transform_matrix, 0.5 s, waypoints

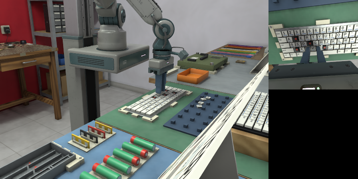R 412 -204 37, 0 1 -100, -12 -99 -1, 19. Base. Camera 712 -972 324, -45 83 -33, 88 48 1
matrix: 0.993 -0.121 0.001 0.412 -0.121 -0.993 0.011 -0.204 0.000 -0.011 -1.000 0.037; gripper: 0.019
base: 0.000 0.000 0.000

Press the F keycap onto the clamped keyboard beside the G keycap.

matrix: 0.964 -0.266 0.005 0.543 -0.266 -0.964 0.007 -0.198 0.003 -0.008 -1.000 0.043; gripper: 0.020
